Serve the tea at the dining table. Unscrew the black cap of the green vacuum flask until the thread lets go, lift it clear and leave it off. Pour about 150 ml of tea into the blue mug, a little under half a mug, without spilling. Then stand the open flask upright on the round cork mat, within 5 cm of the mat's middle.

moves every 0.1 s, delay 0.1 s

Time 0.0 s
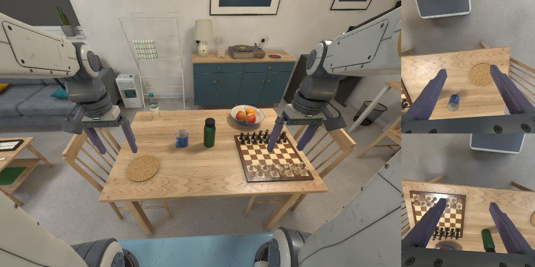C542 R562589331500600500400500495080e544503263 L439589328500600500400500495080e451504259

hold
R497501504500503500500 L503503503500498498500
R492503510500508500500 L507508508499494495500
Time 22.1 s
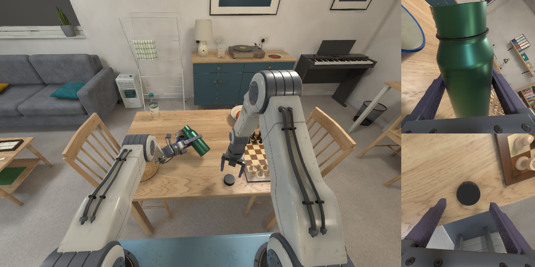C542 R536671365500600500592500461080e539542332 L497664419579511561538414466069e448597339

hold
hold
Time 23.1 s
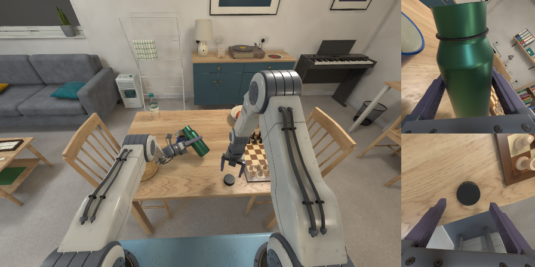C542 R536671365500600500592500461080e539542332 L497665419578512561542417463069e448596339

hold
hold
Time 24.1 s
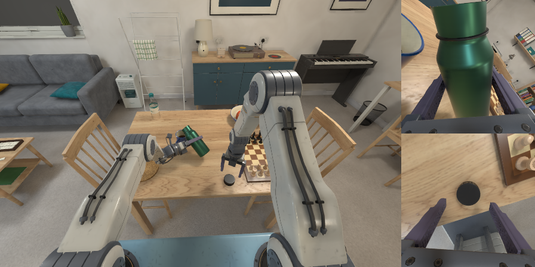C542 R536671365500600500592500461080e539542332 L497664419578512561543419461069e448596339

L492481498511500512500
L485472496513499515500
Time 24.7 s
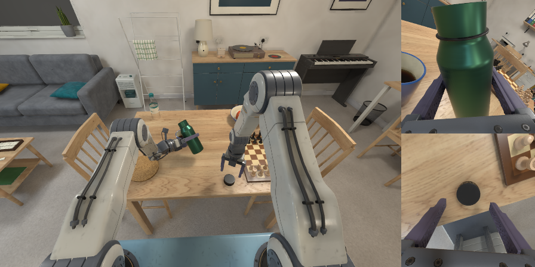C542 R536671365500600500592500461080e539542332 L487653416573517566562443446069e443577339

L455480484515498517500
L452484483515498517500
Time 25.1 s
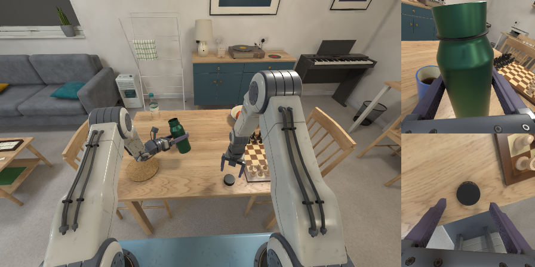C542 R536671365500600500592500461080e539542332 L471647411567520571573467440069e434567336

L443489480514497517500
L440491479513497516500
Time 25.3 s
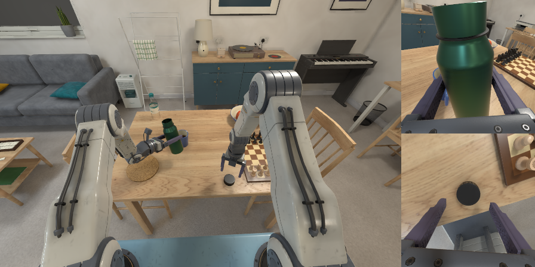C542 R536671365500600500592500461080e539542332 L459645406563521575578483439069e429564333

L439493478511497514500
L439498477508497511500
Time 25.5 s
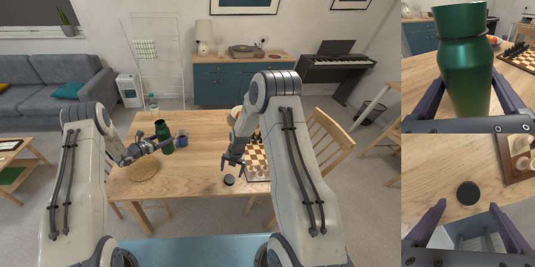C542 R536671365500600500592500461080e539542332 L451644404561521577579491440069e422562330

L439502478506497508500
L441509478503497504500
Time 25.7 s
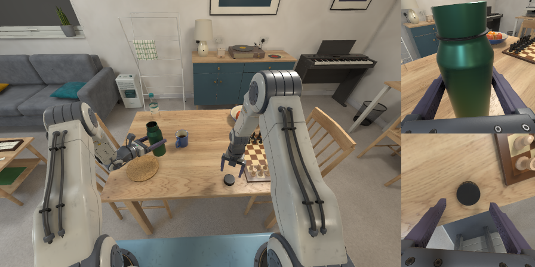C542 R536671365500600500592500461080e539542332 L441644400558521579581498441069e416562327

L444518480
L452528482500498500500
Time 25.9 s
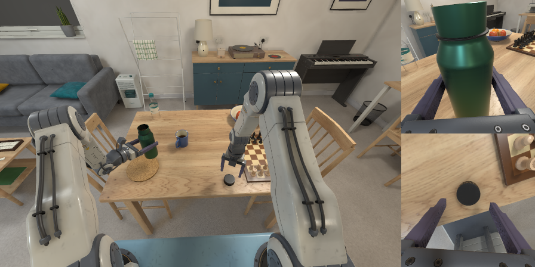C542 R536671365500600500592501461080e539542332 L431646396557521580582500442069e409564324

L462536486
L475539490500499500500
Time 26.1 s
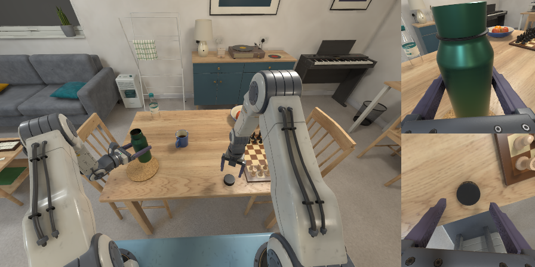C542 R536671365500600500592501461080e539542332 L423654393556521580582499443069e403570322

L485536494
L493529497
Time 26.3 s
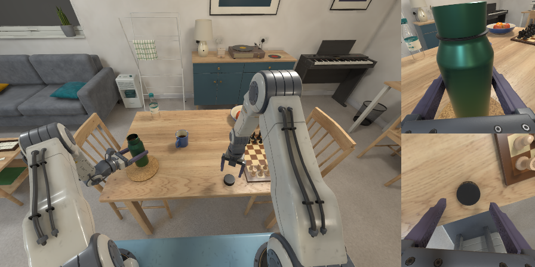C542 R536671365500600500592500461080e539542332 L421659393556521580582499443069e401577322

L497521498
L499513499
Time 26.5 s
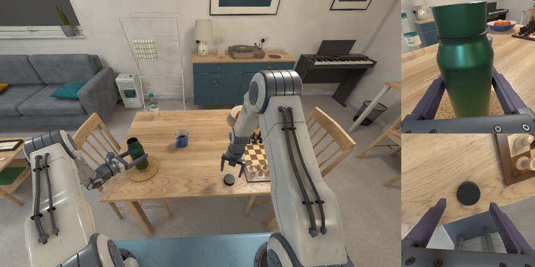C542 R536671365500600500592500461080e539542332 L420663392556521580582500443069e400581321

L499507500
hold
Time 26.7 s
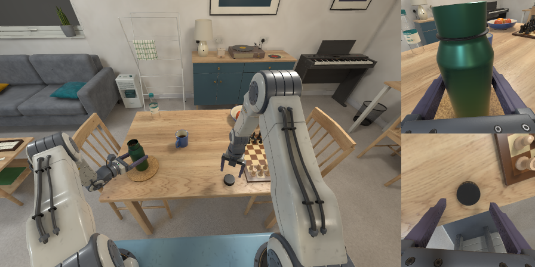C542 R536671365500600500592500461080e539542332 L420665392556521580582500443069e400582321

hold
hold
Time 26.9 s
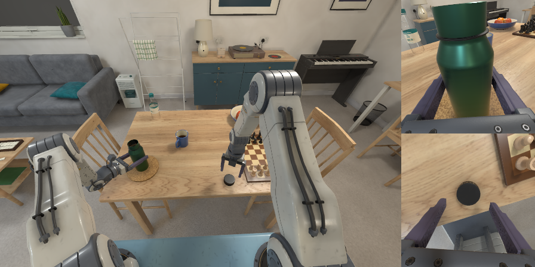C542 R536671365500600500592500461080e539542332 L420665392556521580582499443069e400582322

L500501500500500501511
hold
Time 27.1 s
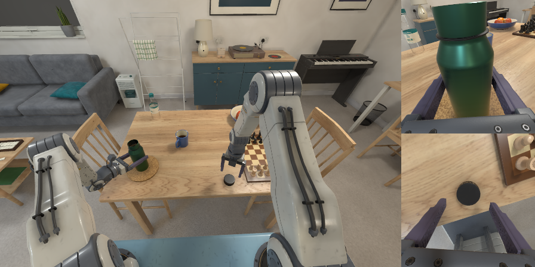C542 R536671365500600500592500461080e539542332 L420665392556521580582500443080e400582322

hold
hold
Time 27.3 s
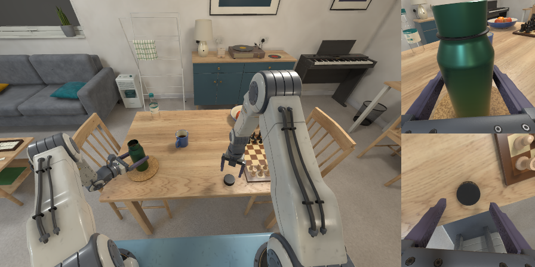C542 R536671365500600500592500461080e539542332 L420665392555521580582500443080e400582322

L500500499
L498499496
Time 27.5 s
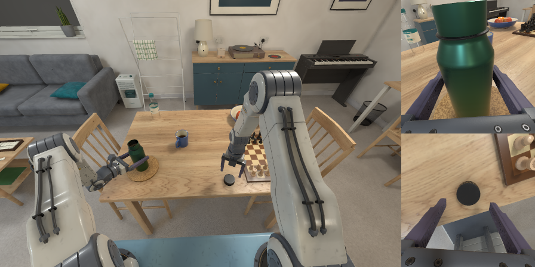C542 R536671365500600500592500461080e539542332 L420665392556521580582500443080e400582322

L495498492
L489496484
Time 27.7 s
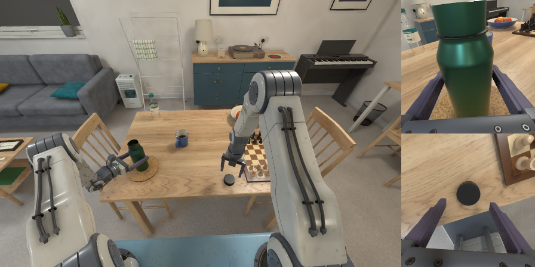C542 R536671365500600500592500461080e539542332 L419665391555521580582500443080e399582321

L484493477
L478490469
